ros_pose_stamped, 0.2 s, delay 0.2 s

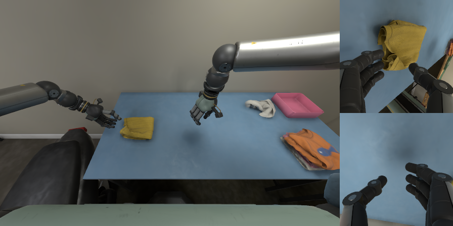R 495 -159 149, 0 3 -100, -39 92 3, 34, tips 0 -27 145, 23 25 147, 0 25 146, -23 25 147. L 523 311 86, 1 -70 -71, 0 -71 70, 45, tips 0 32 145, 23 -30 147, 0 -30 147, -23 -30 147. Base. Head 0 49. Camera 133 1 601, 66 0 -75, 0 -100 0
right_pose: {position: {x: 0.4947, y: -0.1586, z: 0.1491}, orientation: {x: -0.201, y: 0.979, z: 0.015, w: 0.001}}
right_gripper: {position: 0.0338}
right_thumb: {thumb_x: 0.0000, thumb_y: -0.0266, thumb_z: 0.1451}
right_index: {index_x: 0.0230, index_y: 0.0249, index_z: 0.1466}
right_middle: {middle_x: 0.0000, middle_y: 0.0249, middle_z: 0.1464}
right_ring: {ring_x: -0.0230, ring_y: 0.0249, ring_z: 0.1469}
left_pose: {position: {x: 0.5235, y: 0.3110, z: 0.0862}, orientation: {x: 0.926, y: 0.003, z: 0.004, w: 0.378}}
left_gripper: {position: 0.0449}
left_thumb: {thumb_x: 0.0000, thumb_y: 0.0323, thumb_z: 0.1452}
left_index: {index_x: 0.0230, index_y: -0.0303, index_z: 0.1466}
left_middle: {middle_x: 0.0000, middle_y: -0.0303, middle_z: 0.1468}
left_ring: {ring_x: -0.0230, ring_y: -0.0304, ring_z: 0.1468}
base: {forward: 0.0000, left: 0.0000, turn_left: 0.000}
head: {pan: 0.002, tilt: 0.849}

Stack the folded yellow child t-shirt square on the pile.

right_pose: {position: {x: 0.5004, y: -0.1081, z: 0.1440}, orientation: {x: -0.166, y: 0.986, z: 0.025, w: 0.002}}
right_gripper: {position: 0.0335}
right_thumb: {thumb_x: 0.0000, thumb_y: -0.0264, thumb_z: 0.1450}
right_index: {index_x: 0.0230, index_y: 0.0250, index_z: 0.1466}
right_middle: {middle_x: 0.0000, middle_y: 0.0250, middle_z: 0.1464}
right_ring: {ring_x: -0.0230, ring_y: 0.0250, ring_z: 0.1468}
left_pose: {position: {x: 0.5232, y: 0.3254, z: 0.1011}, orientation: {x: 0.940, y: 0.031, z: 0.000, w: 0.340}}
left_gripper: {position: 0.0454}
left_thumb: {thumb_x: 0.0000, thumb_y: 0.0326, thumb_z: 0.1452}
left_index: {index_x: 0.0230, index_y: -0.0305, index_z: 0.1465}
left_middle: {middle_x: 0.0000, middle_y: -0.0305, middle_z: 0.1467}
head: {pan: 0.005, tilt: 0.850}
